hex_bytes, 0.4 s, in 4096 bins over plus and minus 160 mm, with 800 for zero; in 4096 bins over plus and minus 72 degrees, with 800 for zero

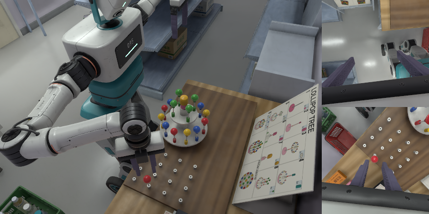R -88 673 357, 0 100 1, 98 -1 18, 39. L 60 565 1052, 0 100 0, -40 0 -92, 128. Base. Camera 823, -4 73 68, 100 6 0

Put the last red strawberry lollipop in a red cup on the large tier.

7E87E49677FD7FF7F1B21800800800800800800000800800800
